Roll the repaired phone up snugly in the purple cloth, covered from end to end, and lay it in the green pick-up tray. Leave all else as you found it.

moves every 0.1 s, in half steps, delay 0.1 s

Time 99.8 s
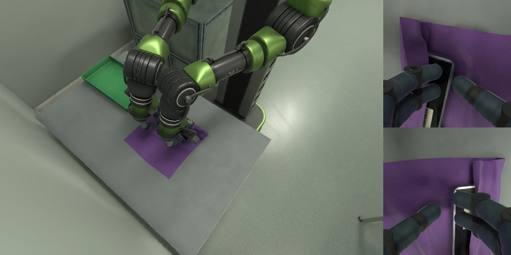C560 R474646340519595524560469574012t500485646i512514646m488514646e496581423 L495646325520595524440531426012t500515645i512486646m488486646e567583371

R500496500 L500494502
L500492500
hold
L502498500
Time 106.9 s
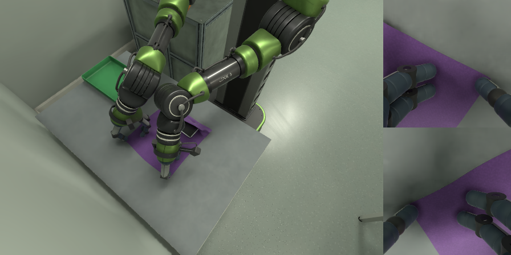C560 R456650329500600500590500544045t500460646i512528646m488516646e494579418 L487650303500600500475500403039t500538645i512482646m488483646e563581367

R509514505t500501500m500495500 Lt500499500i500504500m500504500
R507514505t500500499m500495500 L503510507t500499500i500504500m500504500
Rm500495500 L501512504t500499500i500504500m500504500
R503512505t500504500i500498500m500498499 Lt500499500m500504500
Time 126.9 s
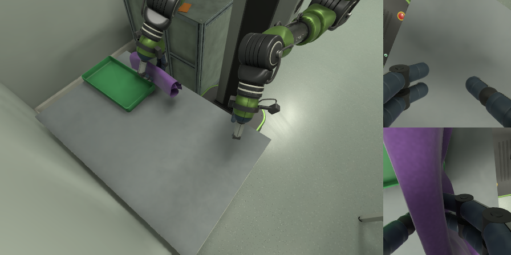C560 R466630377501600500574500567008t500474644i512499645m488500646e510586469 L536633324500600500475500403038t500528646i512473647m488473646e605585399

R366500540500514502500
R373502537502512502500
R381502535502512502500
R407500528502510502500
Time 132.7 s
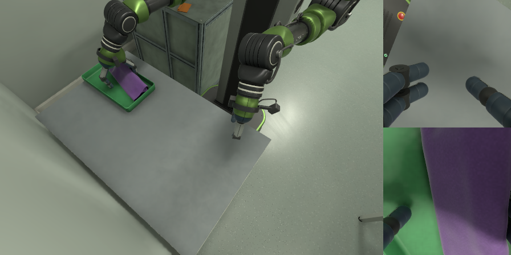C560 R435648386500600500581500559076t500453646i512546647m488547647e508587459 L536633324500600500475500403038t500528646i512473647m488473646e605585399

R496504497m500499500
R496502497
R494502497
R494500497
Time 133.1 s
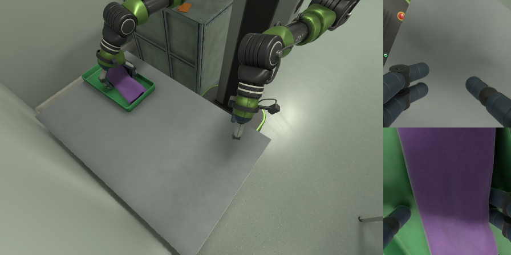C560 R434649385500600500581500558077t500453646i512546647m488547646e508587458 L536633324500600500475500403038t500528646i512473647m488473646e605585399

R494500497m500499500
R494500497
R494500497
R494498497
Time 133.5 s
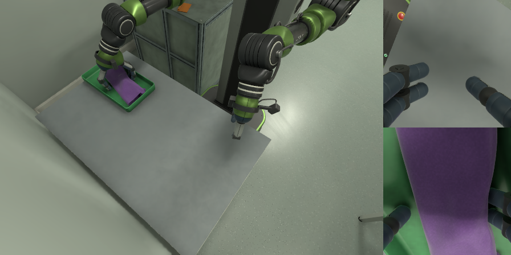C560 R433649384500600500581500558077t500453646i512546647m488547646e507587457 L536633324500600500475500403038t500528646i512473647m488473646e605585399

R496498497
hold
hold
hold
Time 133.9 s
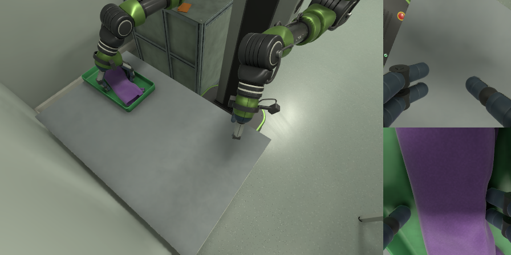C560 R432649384500600500581500558077t500453646i512547647m488547646e506587456 L536633324500600500475500403038t500528646i512473647m488473646e605585399

hold
hold
R502486502
R502468502
R502438500
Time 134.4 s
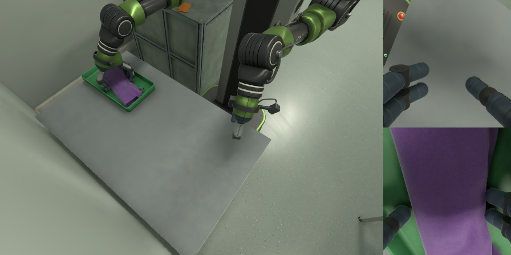C560 R432648384500600500581500558077t500453646i512547647m488547646e506587457 L536633324500600500475500403038t500528646i512473647m488473646e605585399

R502412500500502500500
R502394500500506500500
R502392502500510500500
R502412502500510500500
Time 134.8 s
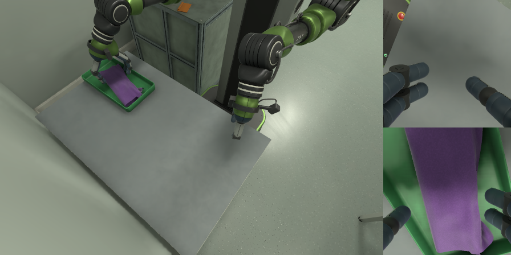C560 R432633384499600500582501557077t500453646i512547647m488547646e506587456 L536633324500600500475500403038t500528646i512473647m488473646e605585399

R502438500500508500500
R502466500
hold
hold
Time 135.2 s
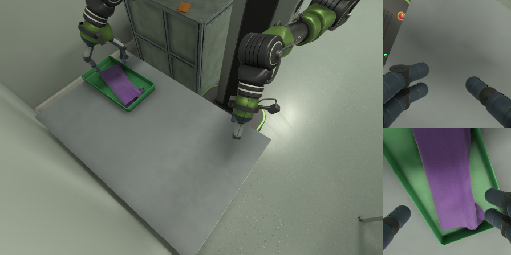C560 R432623384499600499585501553077t500453646i512547647m488547646e505587455 L536633324500600500475500403038t500528646i512473647m488473646e605585399

hold
hold
hold
hold
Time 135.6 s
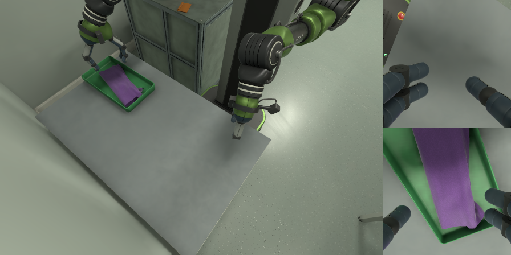C560 R432623384499600500585501553077t500453646i512547647m488547646e505587455 L536633324500600500475500403038t500528646i512473647m488473646e605585399

hold
hold
hold
hold
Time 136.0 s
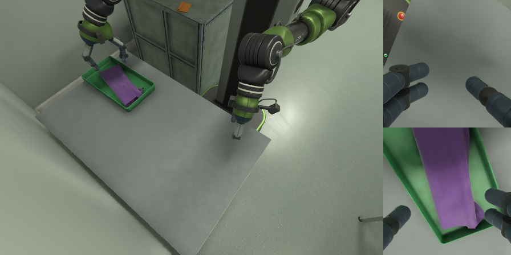C560 R432623384499600500585501553077t500453646i512547647m488547646e505587455 L536633324500600500475500403038t500528646i512473647m488473646e605585399

done
